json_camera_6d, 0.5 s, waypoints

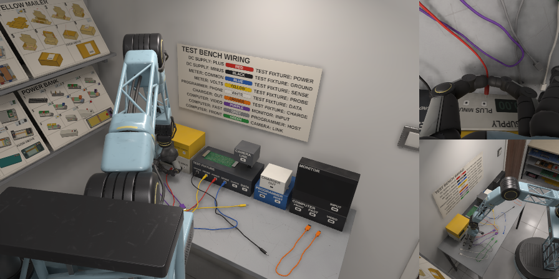R -204 161 1553, -2 80 60, -91 -27 33, 0, tips 0 -14 158, 30 125 157, 0 6 160, -30 125 157. Base. Camera 975, 2 -86 -52
{"arm": {"position": [-0.204, 0.161, 1.553], "rotation": [-0.423, 0.536, -0.731, -0.906, -0.271, 0.325], "gripper": 0.000, "thumb": [0.000, -0.014, 0.158], "index": [0.030, 0.125, 0.157], "middle": [0.000, 0.006, 0.160], "ring": [-0.030, 0.125, 0.157]}, "base": [0.000, 0.000, 0.000]}

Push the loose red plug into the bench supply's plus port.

{"arm": {"position": [-0.202, 0.166, 1.558], "rotation": [-0.424, 0.540, -0.727, -0.905, -0.275, 0.324], "gripper": 0.000, "thumb": [0.000, -0.008, 0.155], "index": [0.030, 0.125, 0.156], "middle": [0.000, -0.004, 0.155], "ring": [-0.030, 0.126, 0.156]}, "base": [0.000, 0.000, -0.001]}
